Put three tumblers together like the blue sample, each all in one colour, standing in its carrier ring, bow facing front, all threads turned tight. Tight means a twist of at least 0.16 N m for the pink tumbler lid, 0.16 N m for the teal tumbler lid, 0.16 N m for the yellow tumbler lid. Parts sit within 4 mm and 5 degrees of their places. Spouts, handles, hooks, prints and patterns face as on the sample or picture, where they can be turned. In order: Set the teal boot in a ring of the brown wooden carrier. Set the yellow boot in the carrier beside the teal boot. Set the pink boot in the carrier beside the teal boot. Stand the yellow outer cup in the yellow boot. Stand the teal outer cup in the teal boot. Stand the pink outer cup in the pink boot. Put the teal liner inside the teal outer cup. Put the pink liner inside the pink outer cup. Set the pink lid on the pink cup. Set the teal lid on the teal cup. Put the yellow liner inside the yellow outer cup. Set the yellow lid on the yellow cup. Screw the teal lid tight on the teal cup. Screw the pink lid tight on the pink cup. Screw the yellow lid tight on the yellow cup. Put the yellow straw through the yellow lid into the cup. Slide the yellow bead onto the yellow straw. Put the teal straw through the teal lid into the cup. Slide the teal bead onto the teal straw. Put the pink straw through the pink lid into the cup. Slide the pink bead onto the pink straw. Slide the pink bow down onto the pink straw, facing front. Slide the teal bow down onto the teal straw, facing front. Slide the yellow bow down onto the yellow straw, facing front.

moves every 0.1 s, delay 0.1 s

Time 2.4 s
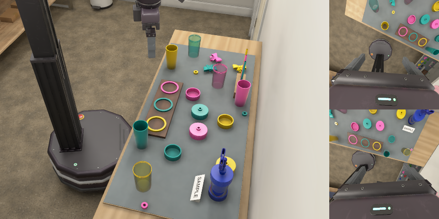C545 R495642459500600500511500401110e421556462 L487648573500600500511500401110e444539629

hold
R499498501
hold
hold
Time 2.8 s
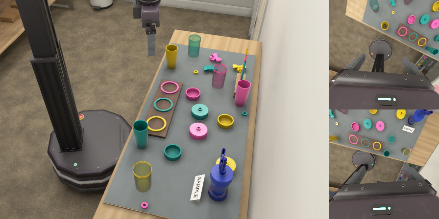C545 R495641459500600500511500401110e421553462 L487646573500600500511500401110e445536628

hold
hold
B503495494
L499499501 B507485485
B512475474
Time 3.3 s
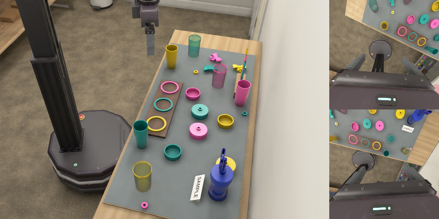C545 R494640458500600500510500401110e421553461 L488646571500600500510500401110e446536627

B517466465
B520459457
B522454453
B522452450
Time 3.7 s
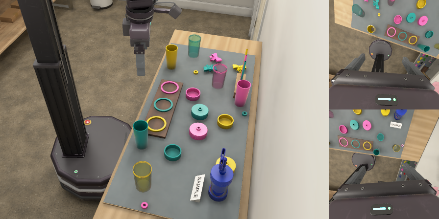C545 R490641431500600500499500400110e418553446 L497646545500600500499500400110e459536608

B522452450
B521455453
B519460458
B515466465
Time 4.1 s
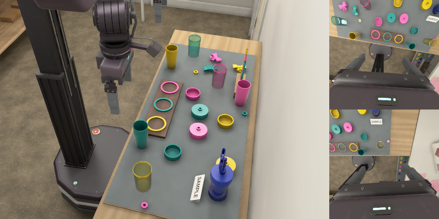C545 R478641398500600501484501401110e409553423 L502646509500600501484501401110e475536578

B512475473
B508485484
hold
hold
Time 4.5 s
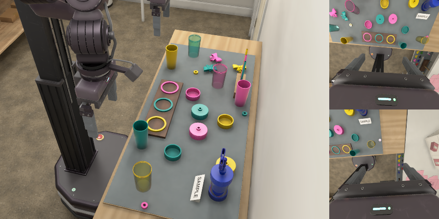C545 R471641383500600501477501403110e402552412 L503646492500600501477501403110e481536561

hold
hold
hold
hold
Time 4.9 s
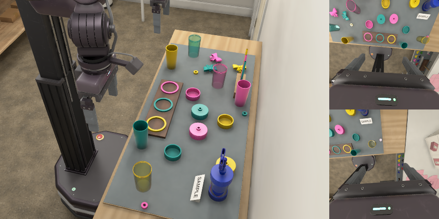C545 R471640386500600500477500403110e403552412 L503646495500600500477500403110e481536561

hold
hold
hold
hold
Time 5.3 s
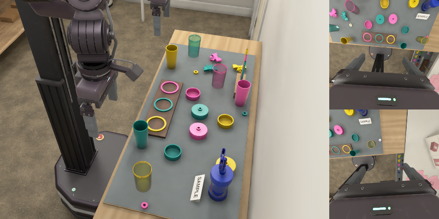C545 R471641383500600501477501403110e403553411 L503646493500600501477501403110e482536560

R504505503497498498500 L501502502496496498500
R510515502494495495500 L504506499492490496500
R517525504490491493500 L507511498488484494500
R523531507487489491500 L509514499484479492500
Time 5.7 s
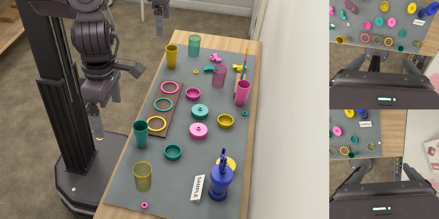C545 R475645385505600494482495402110e402554410 L504648493505600493487493401110e483536563

R525534511487489489500 L510516500482474494500
R525535516487489488500 L510517502480471496500
R524537520488489489500e508519486 L510518502479469498500
R522538522490490489500 L510519502479468500500
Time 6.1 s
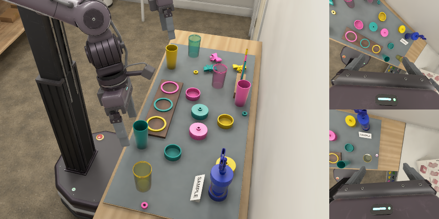C545 R486661390523595478497478403110e402562405 L509656493521593471525466409110e490540570

R520538524491492490500 L510520502479466503500e521520501
R519539526493493490500 L510521502478465506500e522523499
R518539529495494491500 L510521503477465508500
R517537532496495492500 L510522504477465510500
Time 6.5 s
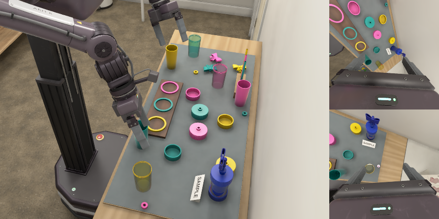C545 R495679400540587471504467406110e407575398 L514665493535583456566445449110e500549572

R515536534498497493500 L509522506476465512500e531545512
R514535535499499493500 L509522507476464514500e532554521
R514535537501500494500 L509523508476464515500e528561528
R514535537503501495500 L510523509476465516500e519556527
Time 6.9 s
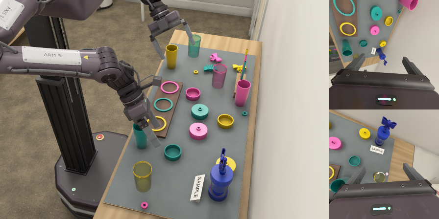C545 R502695415550582471504464407110e405607395 L518676495546573450588453512110e513567578

R516534538505503495500 L509523510475465517500
R516533539506505495500 L509523510475465518500
R517532539507506496500 L509523510475465519500
R518532539509508497500 L509522510474465519500
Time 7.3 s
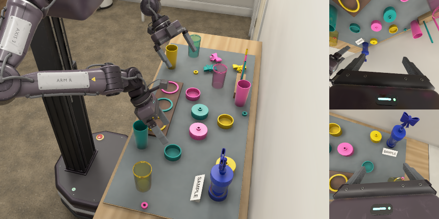C545 R509711432553581474496472404110e404635403 L522686499555568451572492569110e519590589

R520531539511510498500 L509522511474465519500
R521529538512512499500 L509522513475466518500
R521525535512514500500 L509521514475466518500
R520521530512514500500e521527532 L508521514474466518500e490530515
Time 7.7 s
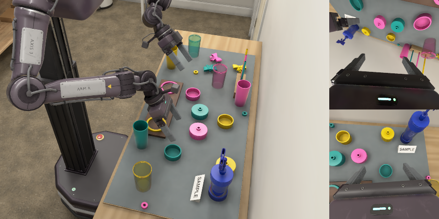C545 R518724448550584479480488403110e411653417 L527696504561566456523538590110e517607598

R515515522509510500500 L508520514474465518500e489529514
R509509514506507500500 L508520514474465517500e486531515
R503504506 L509519515474465516500e484531515
L508519516474465515500
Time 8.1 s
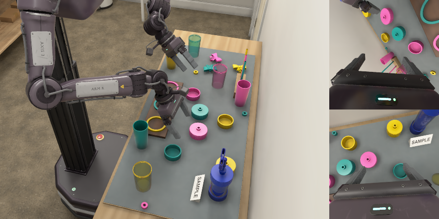C545 R524730457547586482465499406110e418662428 L531706511566566464464569563110e511621605

L508518516475464514500
L508517517475464513500
L509517518474464512500
L509516519475464511500
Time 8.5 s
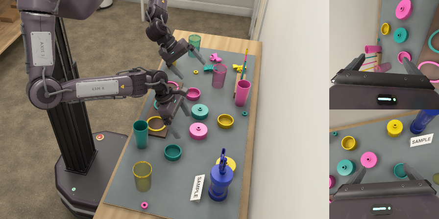C545 R524730457547586482466499406110e418663428 L535714518569568475430571503110e503634611

L509515519475463509500
L509515519475463508500
L509514520475463507500e480519502
L509513521476462505500
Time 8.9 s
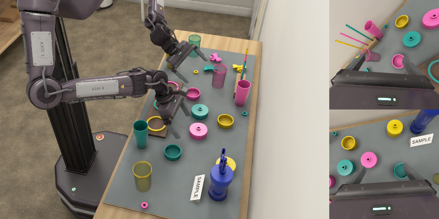C545 R524730457547586482466499406110e418663428 L539721527570570488439550439110e493645614

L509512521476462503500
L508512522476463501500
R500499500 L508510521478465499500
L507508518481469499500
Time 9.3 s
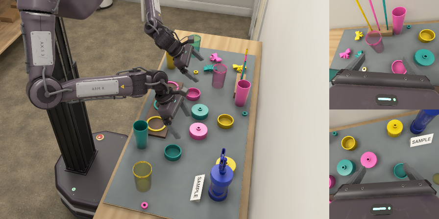C545 R524731457547586482466499406110e418662428 L544727536570571503485518403110e484652613

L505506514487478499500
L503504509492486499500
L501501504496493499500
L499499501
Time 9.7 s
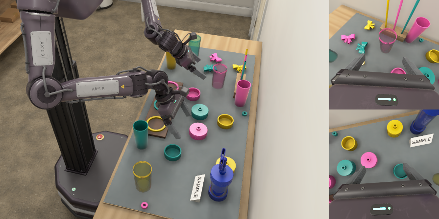C545 R524730457547586482466499406110e419663428 L546730542569571511516500401110e479657611

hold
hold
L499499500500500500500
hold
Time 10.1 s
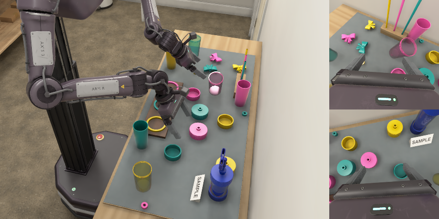C545 R524730457547586482466499406110e419663428 L546729542570571511516500401110e479657611

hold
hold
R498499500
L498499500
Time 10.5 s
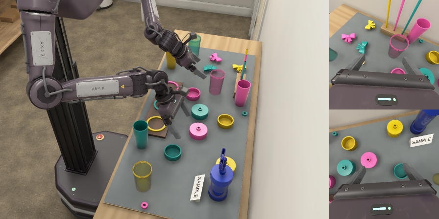C545 R524730457547586482466499406110e419663428 L546729542570571511516500401110e479657611

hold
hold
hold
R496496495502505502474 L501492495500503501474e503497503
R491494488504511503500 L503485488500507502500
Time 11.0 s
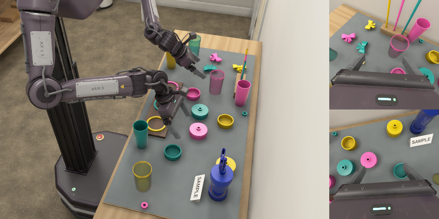C545 R524730457547586482466499406110e418662428 L546729542570571511516500401110e479657611

R485501479504517505500 L508484475501512503500
R480512472505522507500 L512488463501516504500
R481522473505524507500 L516492455501519504500
R485526479503523506500 L517497453501519504500
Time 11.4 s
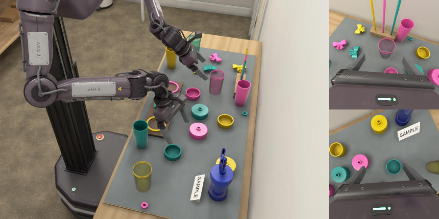C545 R518732448535591478444502417110e413666435 L550724531567574500499501400110e479658610

R491521487502517504500 L516502452500519504500
R496514494501511502500 L516505453500520503500
R498507499500505501500 L515507454500520502500e514501467
L515510454499520501500
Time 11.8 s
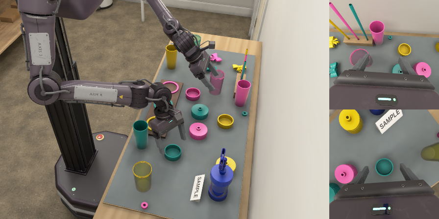C545 R514741441522594474424500435084e415669440 L558724510560578482470502405084e481662597

R499499501 L515514455499520500500
L514518458499519500500
L511522464498518499500
L508525473498516499500
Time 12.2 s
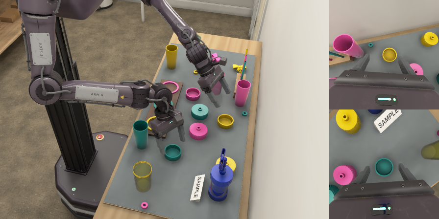C545 R514742441522594474423500436084e415669440 L565731490552578465443501418084e488661581

L504521486499512499500
L501514495499507499500
L499507500499503499500
hold
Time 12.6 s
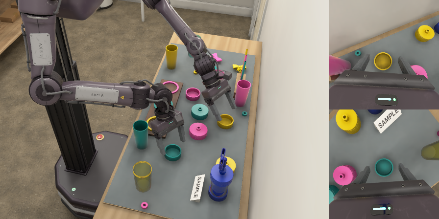C545 R514742441522594474423500436084e415669440 L568740482545577454429500429084e492657570

L500499502500500500500
L500499502
hold
hold
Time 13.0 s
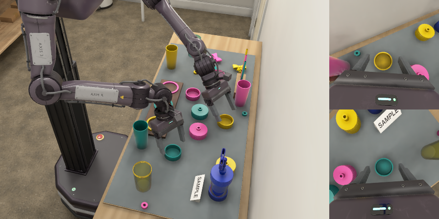C545 R514742441522594474423500436084e415669440 L568741482545576454428500430084e492657569

hold
R499499502 L499499502
L499499503
hold
hold
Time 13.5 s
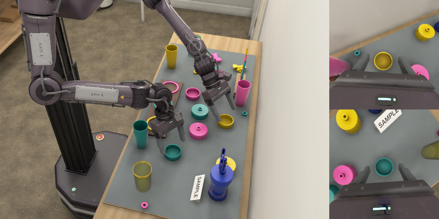C545 R514742442522594474423500436084e415669440 L568741482545576454429500430084e492657569

hold
R500509501500501500500
R500518502500501500469
R500519502
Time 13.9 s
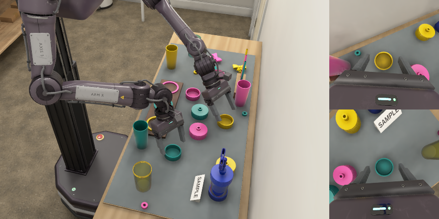C545 R514743442522594473423500436084e416669440 L568741482545576454429500430084e492657570

R500515501
R499509501
hold
hold
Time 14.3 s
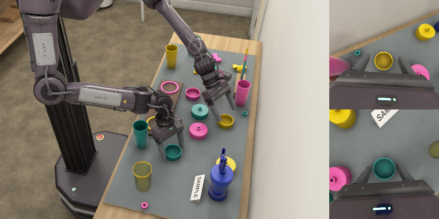C545 R514751442522594473423500437070e418669440 L568741482545576454429500430084e492657570

hold
hold
hold
R499490503500498500500
R499481506500494501500
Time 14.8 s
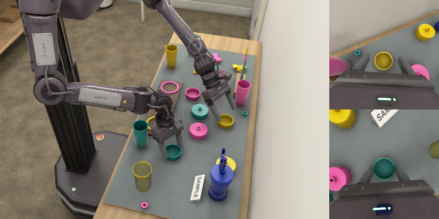C545 R514751442522594473423500437063e418669440 L568741482545576454429500430084e492657570

R497476518501488501500
R495475531501483502500
R494478540501480502500
R493484546501479502500e499501501
